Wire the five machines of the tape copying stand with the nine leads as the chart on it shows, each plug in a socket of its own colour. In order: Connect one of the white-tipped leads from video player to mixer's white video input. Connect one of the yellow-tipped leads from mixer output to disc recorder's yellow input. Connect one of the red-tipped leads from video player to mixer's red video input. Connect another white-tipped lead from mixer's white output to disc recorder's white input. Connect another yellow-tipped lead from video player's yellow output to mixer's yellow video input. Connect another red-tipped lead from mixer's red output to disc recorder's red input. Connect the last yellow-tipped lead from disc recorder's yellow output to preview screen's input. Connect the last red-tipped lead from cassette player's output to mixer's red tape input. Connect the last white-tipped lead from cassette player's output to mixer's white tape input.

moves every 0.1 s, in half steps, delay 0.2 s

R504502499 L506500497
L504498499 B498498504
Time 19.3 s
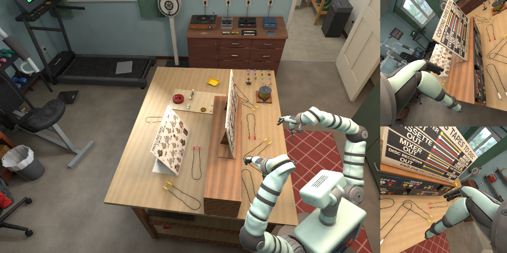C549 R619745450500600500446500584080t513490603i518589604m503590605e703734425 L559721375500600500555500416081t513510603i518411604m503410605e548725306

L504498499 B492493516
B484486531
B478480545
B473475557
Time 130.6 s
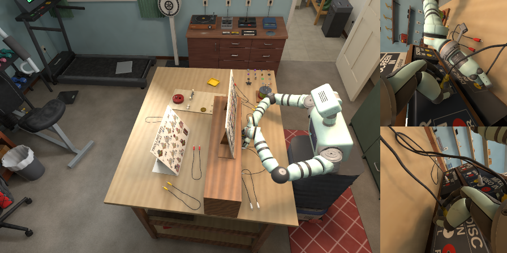C549 R579841489458588480480470407006t518526590i515552592m505538553e649805577 L573811492458591508482500402001t518470589i516452592m505462552e610775396

Rt498500501m500498506
Rt497500501m500499506
Rm500500505
Rm500500504
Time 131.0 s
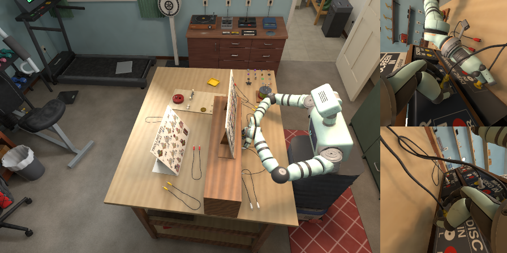C549 R580841489457588480480469407007t517525590i515554592m505536557e650806577 L573811492458591508482500402001t518470589i516452592m505462552e610775396

R503502497t499500500
hold
R503502497
hold
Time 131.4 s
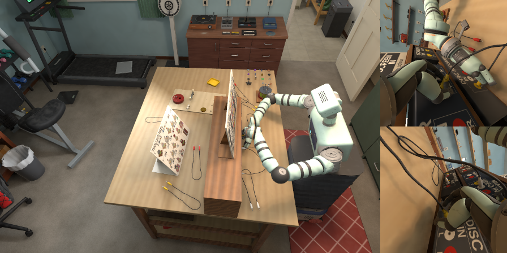C549 R580840489457588480480469407007t515525591i515554592m505536562e650806577 L573811492458591508482500402001t518470589i516452592m505462552e610775396

hold
Rt500502500i500497500
Rt500504500i500495500
Rt500504500i500495500
Ri501495500
Rt500502500i501495500
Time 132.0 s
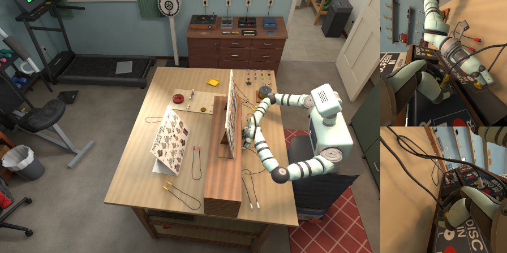C549 R580840489457588480480469407003t515528591i515550592m505536562e650806577 L573811492458591508482500402001t518470589i516452592m505462552e610775396

Rt500502500i501495500
Rt500503500i500495500
Rt500499499i500499499
Rt501504498i501495497m500501499
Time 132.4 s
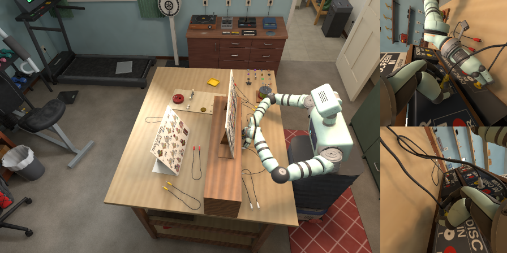C549 R580840489457588480480469407000t515530591i516546592m505536562e650806577 L573811492458591508482500402001t518470589i516452592m505462552e610775396

Rt501509495i502491494m500500498
Rt501512494i502489493m500500497
hold
Rm500500497
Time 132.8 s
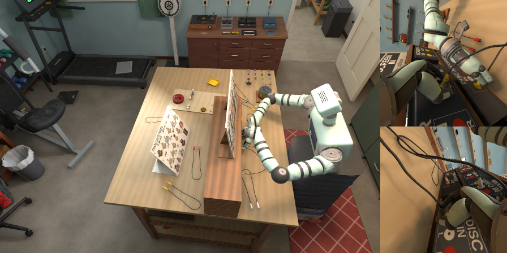C549 R580840489457588480480469407000t515531590i516544592m505536561e650806577 L573811492458591508482500402001t518470589i516452592m505462552e610775396

hold
Rm500500497
hold
R500504497
R496504499m500500498
R492504500
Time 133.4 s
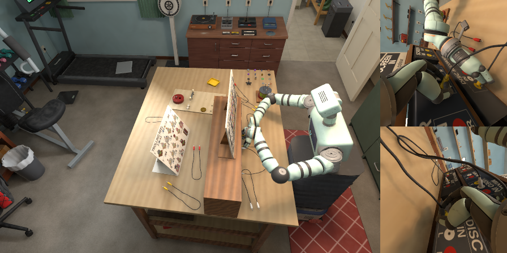C549 R580840489457588480480469407000t515531590i516544592m505536556e650806577 L573811492458591508482500402001t518470589i516452592m505462552e610775396

R490504501
R487504501m500501498
R487504501
R490504501
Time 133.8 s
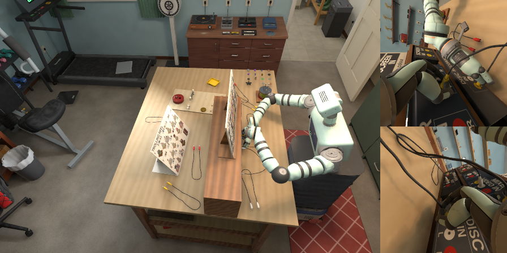C549 R579841489458588480480469407000t515531589i516544591m505536554e649805576 L574811492458591508482500402001t518470589i516452592m505462552e610775396

R489502503
R489504503
R489504503
R489504503
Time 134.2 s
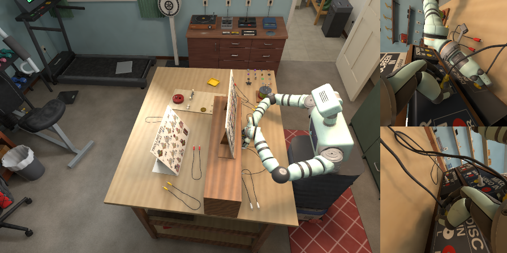C549 R578841489458588480480469407000t516531589i516544591m505537553e649805576 L574811492458591508482500402001t518470589i516452592m505462552e610775396

hold
hold
R501506499 L500506500500500500500
hold
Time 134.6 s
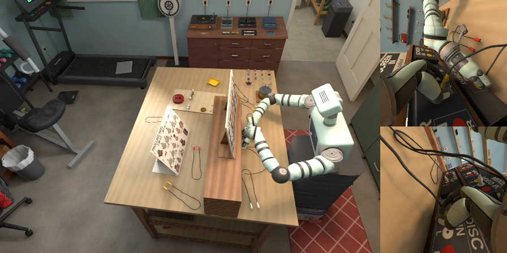C549 R577841489457588480480469407000t517531589i516544591m505537553e648805576 L574811492458591508482500402001t518470589i516452592m505462552e610775396

R499504499 L497504500
hold
R504504499 L503504500500500500500
hold
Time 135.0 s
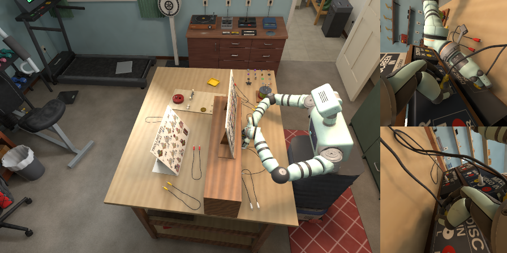C549 R577841489457588480480469407000t516531589i516544591m505537553e649805576 L574811492458591508482500402001t518470589i515452592m505462552e610775396

hold
hold
R506502497 L504502499
hold
hold
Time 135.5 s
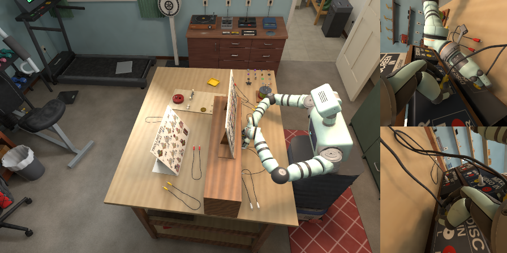C549 R577841489457588480480469407000t516531589i516544591m505537553e649805576 L574811492458591508481501402000t517470589i515452592m505462552e610775396

hold
hold
R501502499t500509496i501491494m500500501 L501500501t501489494i503512493
R494502503t499503499i500498498m500500504 L496498501500498500500t500499500i500502500
R490502504t499495501i498507500m500499508 L493498501t500501500i500499500
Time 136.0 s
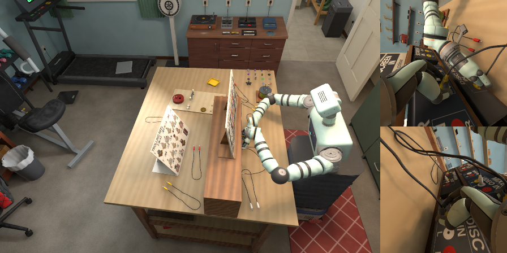C549 R578841489457588480480469407000t516531589i516544591m505537553e649805576 L574811492459591508481500402000t517470589i515452592m505462552e610775395

Rt498492501i497510500m500499507 Lt499501500i500499500
Rt498492501i498511501m500500505 Lt499502499i500498499
Rt499495501i497511503m500500502 Lt500502500i500498500
Rt500499500i499506501m500500502 L503502500t498505501i499494499m500500502
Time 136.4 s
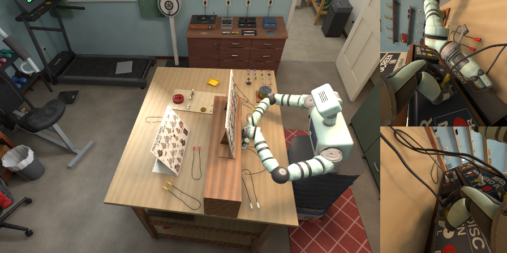C549 R577841489458588480480469407004t515526590i516549589m505536560e649805576 L573811492458591508482501402004t517472590i515450592m505462552e610775396

Ri500501500 Lt498506502m500501507
R509500497i500498500 Lt498503501i500497500
Lt499500500m500499508
Lm500499508
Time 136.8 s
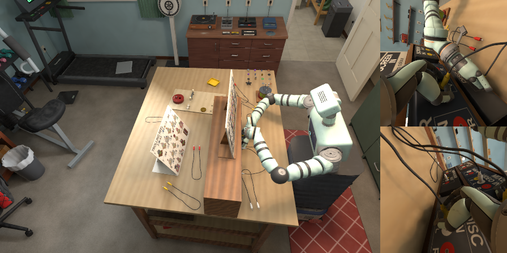C549 R575841490458588480480469407010t514524590i514557592m505536562e648805576 L573811492458590508482501402011t515478591i514444591m505464556e610775396

R511502497 L506500500
R514500497 L508500500m500499506
R517498497 L513498499
R520492497 L517492497m500500501
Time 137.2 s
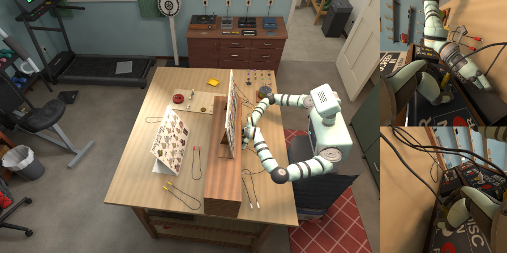C549 R576841490458588480480469407010t514524590i514556592m505536563e648805576 L573811492458591508482501402010t515477590i515444592m505463564e610775396

R523486497 L520484497m500500499
R527480502 L526478495m500501497
R534476506 L530474490
R542472512 L536470482
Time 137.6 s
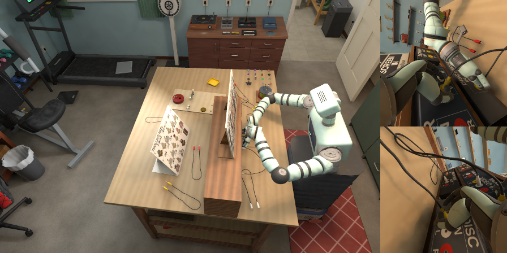C549 R579839490457588480480469407009t514524590i514556592m505536563e650804577 L576809492458591508482501402010t515477590i515444592m505463566e611773395

R548468517 L538470471499500501500m500500498
R552460522 L539472457500500506500
R552450525 L535476441501498510500
R546440527 L528484425503498514500
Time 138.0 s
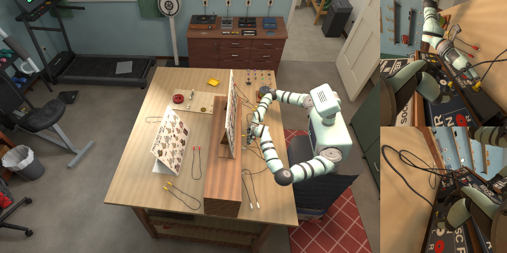C549 R587832494457588480480469407009t514524590i514556592m505536563e654801583 L582802486457590508482500402010t515477590i515444592m505464563e613769390

R538432530504500501500 L519490414503498520500
R529434533508502506500 L512494407503498523500
R522440540513502510500 L509496407504500524500
R518448550517502514500 L508496414503500523500
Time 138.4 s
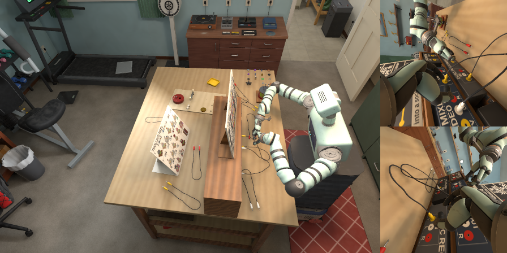C549 R596818501456588482480471406009t514524590i514556592m505536563e660790592 L587799470445583509484500401010t515477590i515444592m505464563e621767373

R515456555522502517500 L508496428503498520500
R511464560525502520500 L505498448503498514500
R509464561525502523500 L503498469500498508500
R509466558524500521500 L503500486
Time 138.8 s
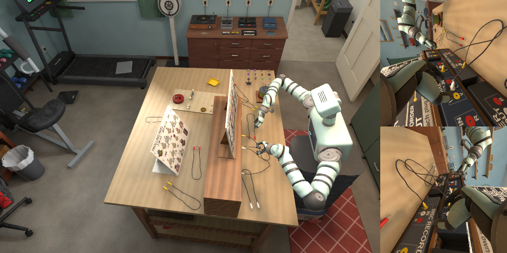C549 R598807513445583496481483403009t514524590i514556592m505536563e669779598 L587797452433573511484501401010t515477590i515444592m505464563e637766355

R508470551522500517500 L503500494
R507478538517500514500
R505484526510500510500
R506490514506500506500
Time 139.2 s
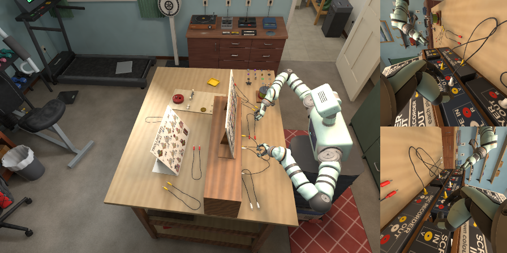C549 R599799526433574509483497402009t514524590i514556592m505536563e679770602 L587797449431572511485500401010t515477590i515444592m505464563e642765352

L503500500501500501500
hold
hold
hold
